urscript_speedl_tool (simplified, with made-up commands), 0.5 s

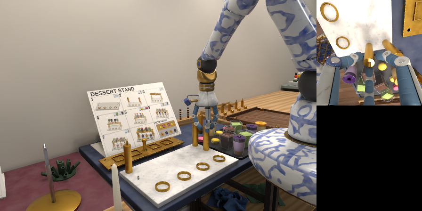R 181 281 824, 0 100 1, 7 -1 100, 33, tips 0 -24 146, 21 12 147, -21 12 147. Base. Camera 399, -1 22 98, 100 4 0

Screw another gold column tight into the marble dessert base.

speedl(in_tool([0.000, 0.000, 0.001, 0.00, 0.00, -2.02]), a=5)
rq_move(197)
set_thumb([0.000, 0.000, 0.000])
set_index([0.000, 0.000, 0.000])
set_middle([0.000, 0.000, 0.000])
set_base([0.000, 0.000, 0.000])
